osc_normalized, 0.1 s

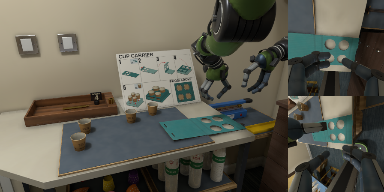R 457 -193 993, 7 53 -84, -11 -84 -54, 32, tips 0 -25 145, 12 24 147, -12 24 147. L 536 -96 928, 0 0 -100, -13 -99 0, 25, tips 0 21 129, 12 -20 131, -12 -20 131. Base. Camera -83 502 1257, 85 -38 -36, -41 -91 -2

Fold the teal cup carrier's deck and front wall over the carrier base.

[-0.003, 0.002, -0.071, 0.000, 0.000, 0.000, 0.49, 0.000, 0.000, 0.000, 0.000, 0.000, 0.000, 0.000, 0.000, 0.000, -0.003, 0.002, -0.071, 0.000, 0.000, 0.000, 0.61, 0.000, 0.000, 0.000, 0.000, 0.000, 0.000, 0.000, 0.000, 0.000, 0.000, 0.000, 0.000]
